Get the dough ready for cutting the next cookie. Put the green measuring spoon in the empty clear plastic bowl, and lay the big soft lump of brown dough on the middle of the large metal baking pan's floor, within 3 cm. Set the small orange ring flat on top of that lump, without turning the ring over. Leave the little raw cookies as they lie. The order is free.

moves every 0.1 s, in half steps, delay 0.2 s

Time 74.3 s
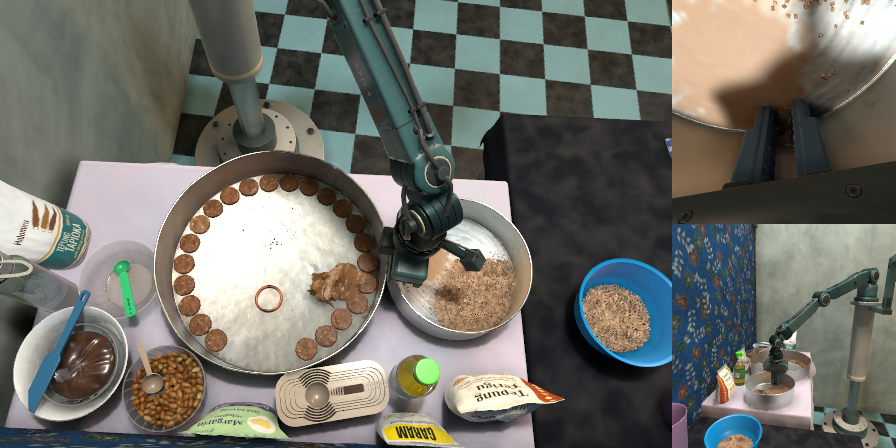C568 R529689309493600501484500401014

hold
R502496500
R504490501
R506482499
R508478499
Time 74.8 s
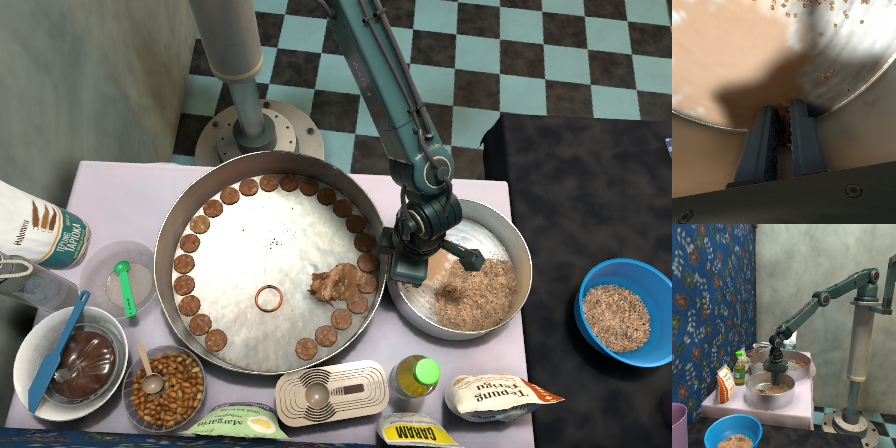C568 R528689309493600501484500401011

R508472499
R508462499
R506452499
R506442499
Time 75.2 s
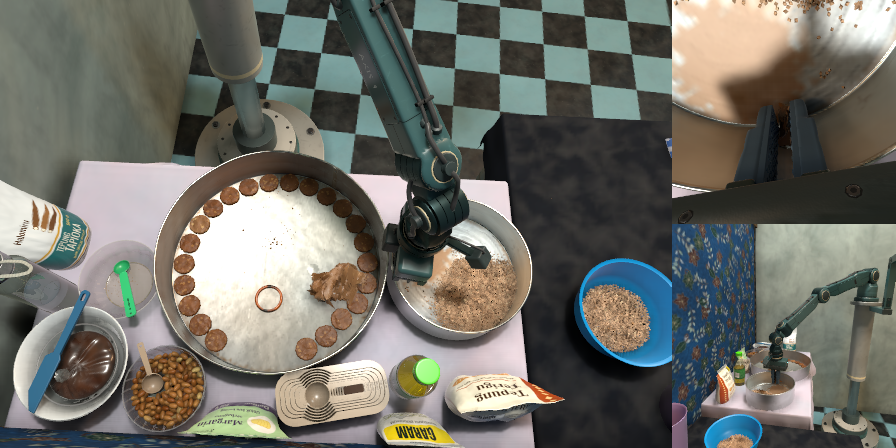C568 R530685309493600501484500401011

R504436499
R504434499
R502444500
R502458500
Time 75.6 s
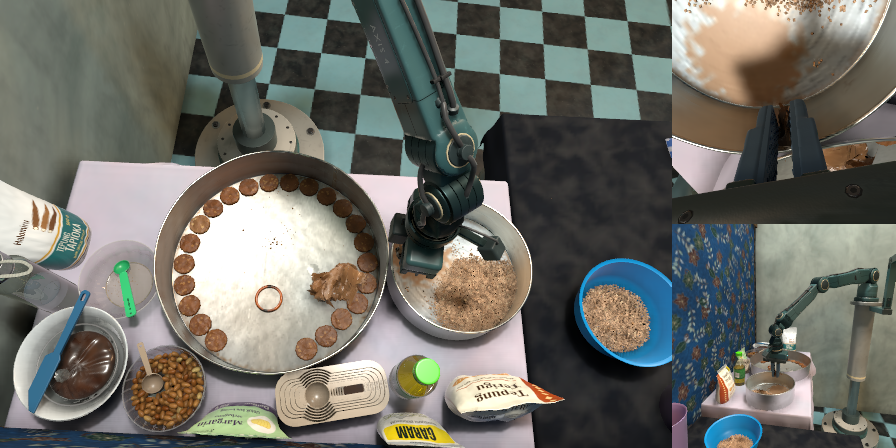C568 R531674309493600500484499401011

R500474500
hold
hold
hold
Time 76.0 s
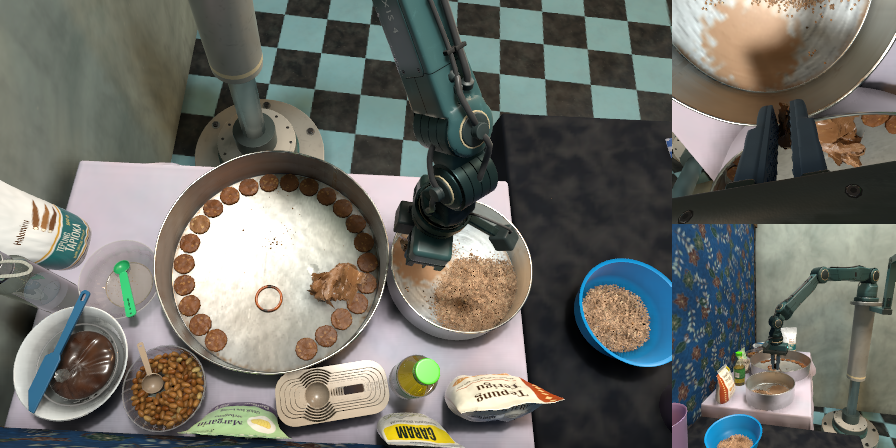C568 R531666309493600501484500401011

hold
hold
R492500499500492502500
R485500495498480502500
R469502491493460503500
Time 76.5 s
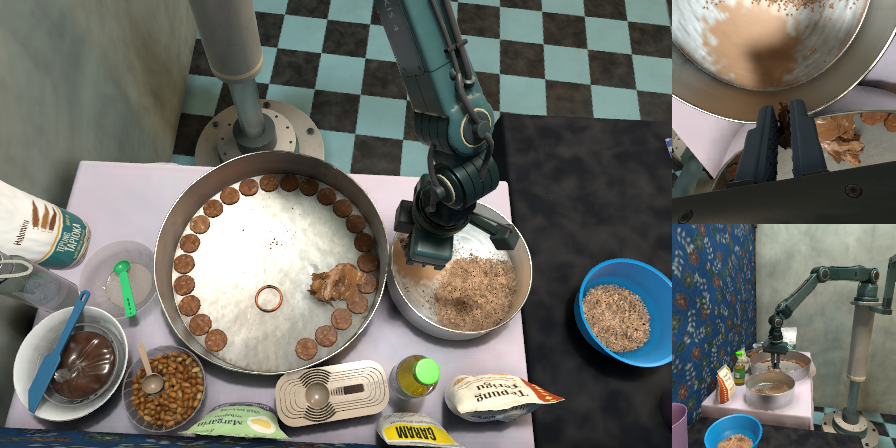C568 R531665309493600501484500401011

R456502485491442507500
R446502483490430511500
R442502482491426515500
R442502482491424517500
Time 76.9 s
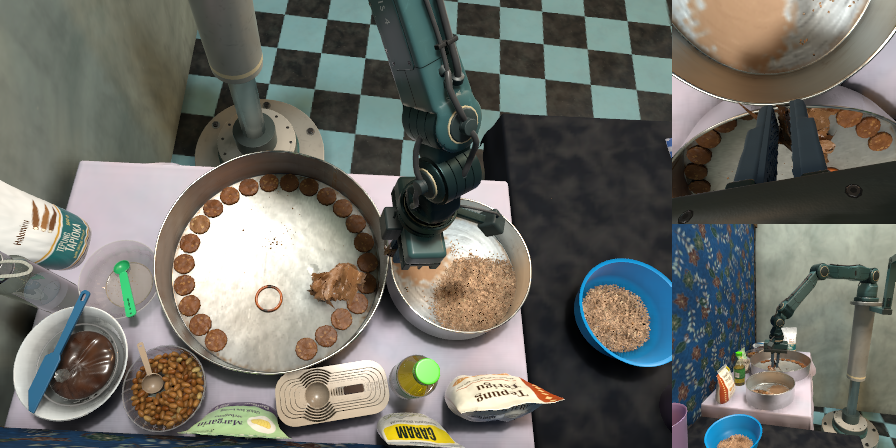C568 R525666306491599494513495401011

R440504482491424519500
R441508480493426519500
R440516482494430521500
R446534483495444517500
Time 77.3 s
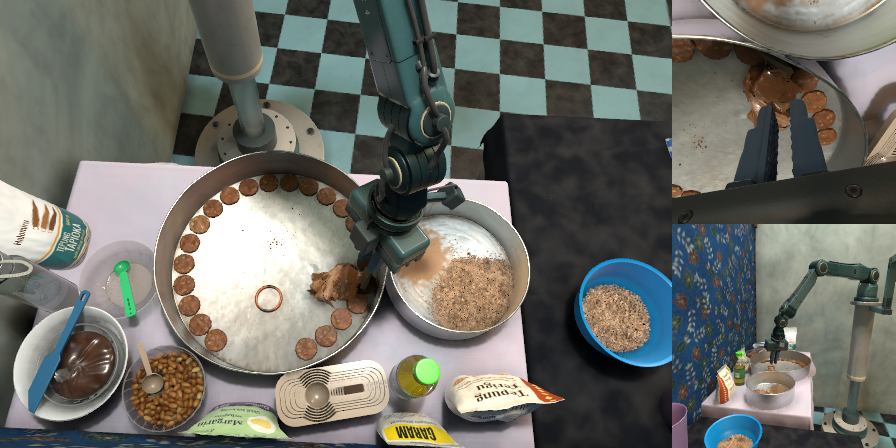C568 R513666303486597482560494420011

R455550488498462514500
R469560493499482508500
R483558495
R490548498
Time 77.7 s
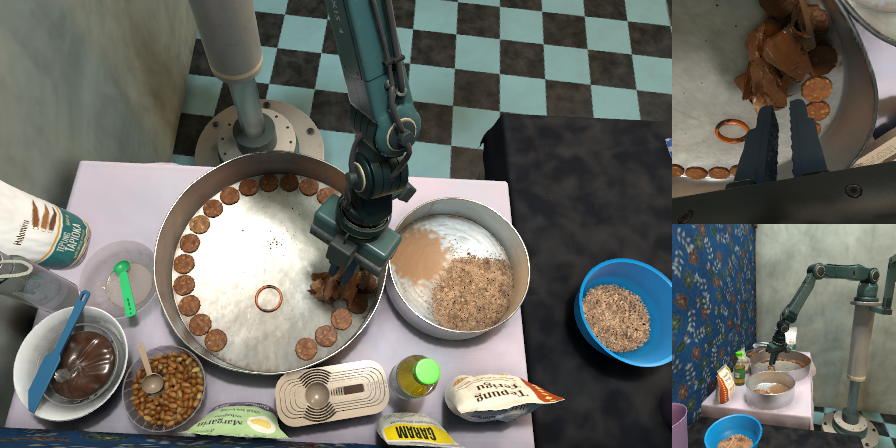C568 R504673300483595475583500445011

R496534499500500498517
R500518498
hold
hold
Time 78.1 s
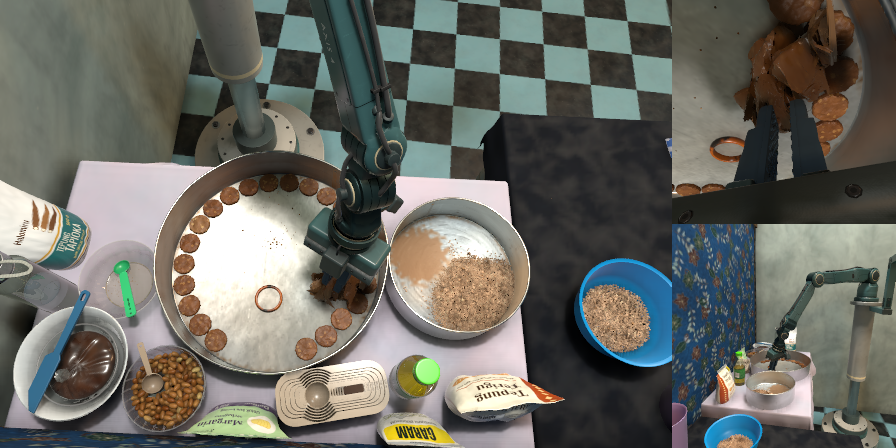C568 R502682299483595474584500446011

hold
R500500502
hold
hold
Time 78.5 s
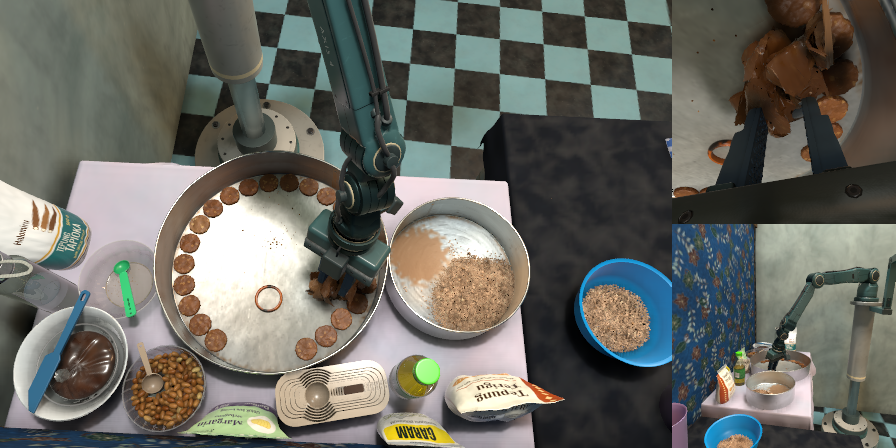C568 R502682299484595474584500446028

hold
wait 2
R500490500
R500476500
R500456498
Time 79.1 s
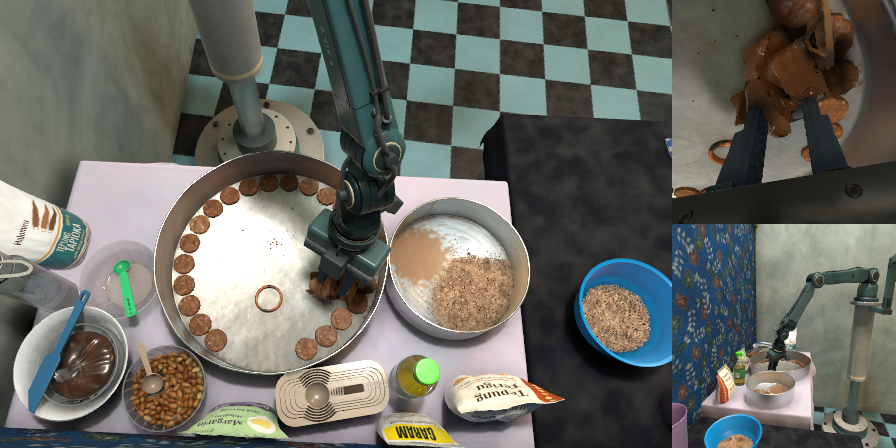C568 R502682299484595474584500446028

R500444500
R500430500
R500426500
R500438500
